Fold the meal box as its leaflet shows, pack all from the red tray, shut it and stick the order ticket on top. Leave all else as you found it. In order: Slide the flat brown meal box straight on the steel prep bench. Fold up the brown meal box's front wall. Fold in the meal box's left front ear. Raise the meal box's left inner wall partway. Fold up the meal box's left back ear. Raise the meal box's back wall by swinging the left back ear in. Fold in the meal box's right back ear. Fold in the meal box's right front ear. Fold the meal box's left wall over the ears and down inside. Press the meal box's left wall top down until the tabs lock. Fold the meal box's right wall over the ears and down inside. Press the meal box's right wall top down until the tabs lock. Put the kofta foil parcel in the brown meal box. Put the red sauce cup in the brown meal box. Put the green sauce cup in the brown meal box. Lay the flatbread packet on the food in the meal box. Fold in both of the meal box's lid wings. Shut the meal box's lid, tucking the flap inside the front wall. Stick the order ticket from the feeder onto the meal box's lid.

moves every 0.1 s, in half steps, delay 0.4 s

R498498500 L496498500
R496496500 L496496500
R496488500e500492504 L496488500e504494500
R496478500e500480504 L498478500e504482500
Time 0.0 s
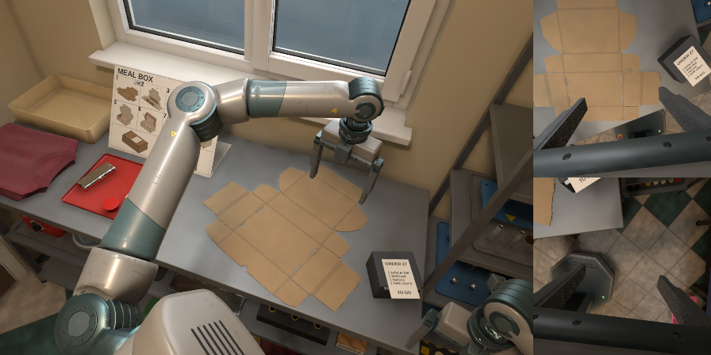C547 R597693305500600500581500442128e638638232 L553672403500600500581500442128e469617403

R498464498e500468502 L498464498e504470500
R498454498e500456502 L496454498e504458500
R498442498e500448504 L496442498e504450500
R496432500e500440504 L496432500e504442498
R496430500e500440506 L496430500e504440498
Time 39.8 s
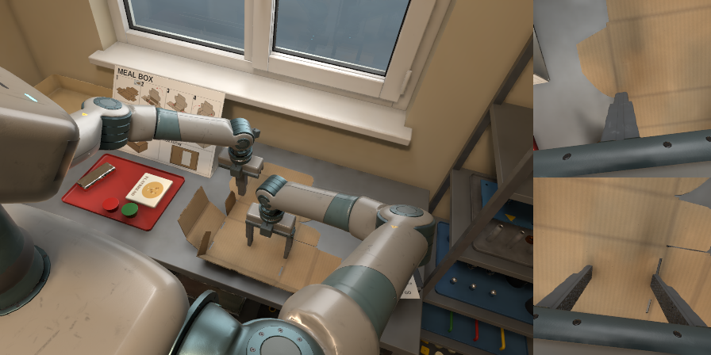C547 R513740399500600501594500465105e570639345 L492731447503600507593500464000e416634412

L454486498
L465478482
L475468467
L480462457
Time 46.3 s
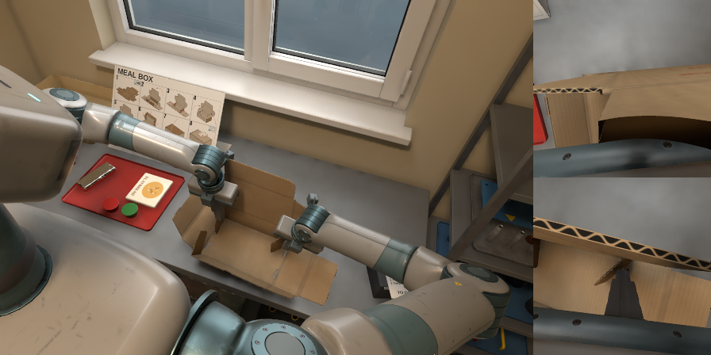C547 R525733399490593536592522468000e589643319 L476724416506599513593499464000e391632416

hold
hold
hold
R499454484
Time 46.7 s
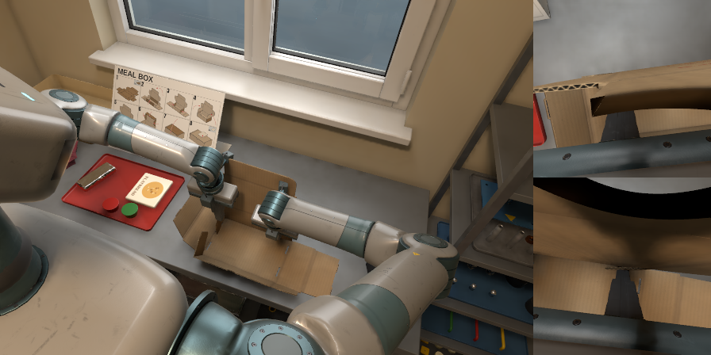C547 R520732407510593534593503464000e577644334 L476725416507599515593498464000e391632416

R498416458500498500500 L490526492
R504408416502496498500e554460464 L490516492
R513432382506498496500e561474441 L490508494
R522460357510498494500e564494417 L490500498
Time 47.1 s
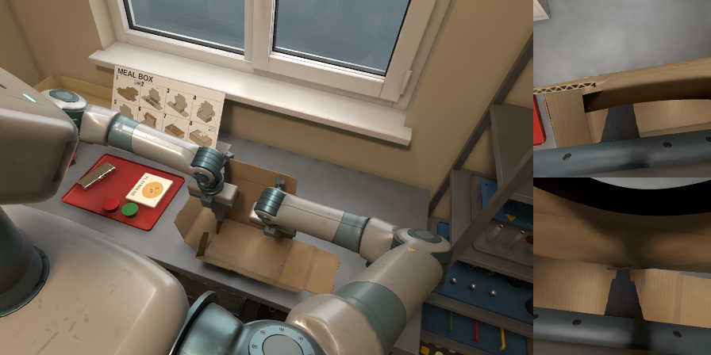C547 R520732408512593534593501464000e576644336 L476725416507599515593498464000e391632416

R525482341514500495500e559514398 L488494501
R519498333518500493500e549532390 L488492503
R509510330522500491500e533552385 L488494503
R503522336527500489500e517566387 L490504500
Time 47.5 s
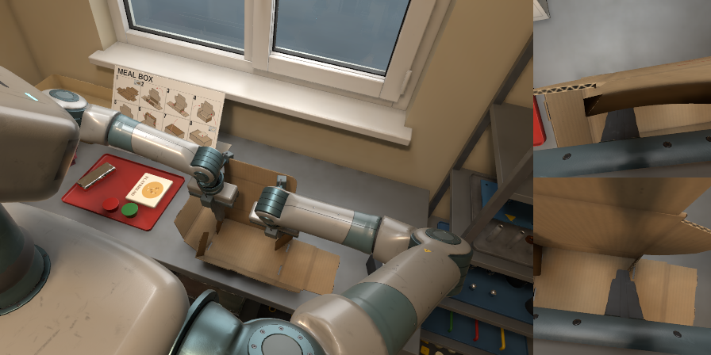C547 R520720398513593536594501465000e583639331 L476724416507599514593498464000e391632416

R500536354527500489500e505572392 L492516494
R504566408520502493500e496562418 L492526490
R509594466512502495500e490548452 L494530490
R514594511e489530481 L494530490
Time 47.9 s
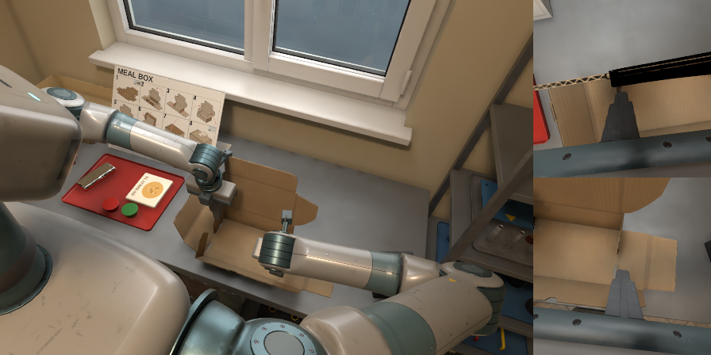C547 R524718373516588544594500466000e591643315 L475724417507599513593499464000e389631416

R517576529500500498500e492512502
R518538535490498504500e507480518
R521506533478498509500
R522484535467500513500
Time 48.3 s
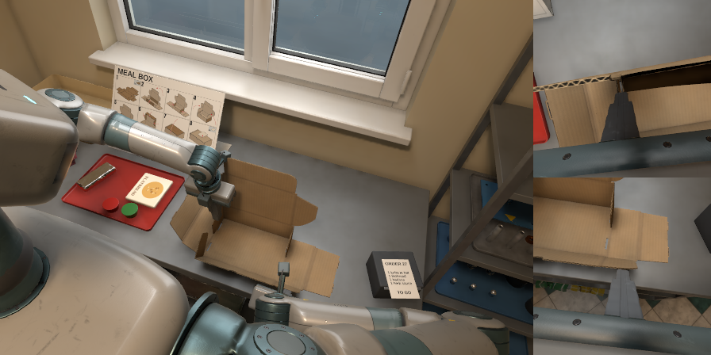C547 R524727356520581555594501466000e591654301 L474724416507599514593499464000e389632416

R522474535463500512500
R520470549465500512500
R513468563472500511500
R497466572488500505500
